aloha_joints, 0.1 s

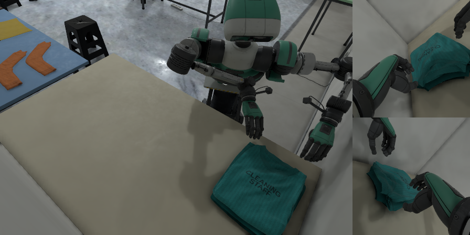R joints 127 9 -108 128 33 -88 115, 443 114 120, 51 13 -85, 82 24 53, 56, tips 15 12 124, 21 82 126, 4 82 126, -13 81 121, -27 83 109. L joints 96 99 -76 128 85 -39 10, 508 306 138, 29 -10 -95, -87 38 -31, 30, tips 15 -24 125, 21 -69 125, 4 -69 125, -13 -70 122, -27 -72 109. Torso joints 152. Base. Camera 1077 -118 852, -65 -11 -75, -22 97 5
[1.673, 1.720, -1.324, 2.227, 1.491, -0.689, 0.172, 0.31, 0.015, -0.024, 0.125, 0.021, -0.069, 0.125, 0.004, -0.069, 0.125, -0.013, -0.070, 0.122, -0.027, -0.072, 0.109, 2.220, 0.156, -1.889, 2.235, 0.568, -1.532, 2.009, 0.58, 0.015, 0.012, 0.124, 0.021, 0.082, 0.126, 0.004, 0.082, 0.126, -0.013, 0.081, 0.121, -0.027, 0.083, 0.109, 0.152, 0.000, 0.000, 0.000]

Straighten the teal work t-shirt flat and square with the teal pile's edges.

[1.673, 1.720, -1.324, 2.227, 1.491, -0.689, 0.172, 0.32, 0.015, -0.023, 0.124, 0.021, -0.070, 0.125, 0.004, -0.069, 0.125, -0.013, -0.070, 0.122, -0.027, -0.072, 0.109, 2.204, 0.155, -1.961, 2.246, 0.418, -1.496, 2.044, 0.50, 0.015, 0.016, 0.124, 0.021, 0.077, 0.126, 0.004, 0.077, 0.126, -0.013, 0.078, 0.121, -0.027, 0.079, 0.109, 0.152, 0.000, 0.000, 0.000]
